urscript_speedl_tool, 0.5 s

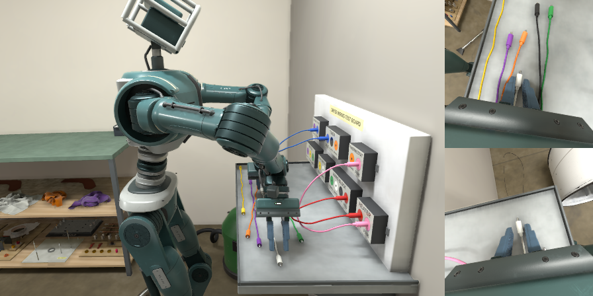R 127 466 652, -3 86 -51, -100 -1 4, 25. L 134 473 1046, 3 85 52, 100 -1 -4, 15. Base. Camera 507, -1 29 96, 100 4 0

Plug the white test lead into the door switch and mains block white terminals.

speedl(in_tool([-0.015, -0.001, 0.039, 0.03, 0.00, -0.02]), a=5) # right
rq_move(197) # right
speedl(in_tool([-0.014, 0.002, 0.033, 0.01, 0.00, -0.03]), a=5) # left
rq_move(219) # left
set_base([0.000, 0.000, 0.000])
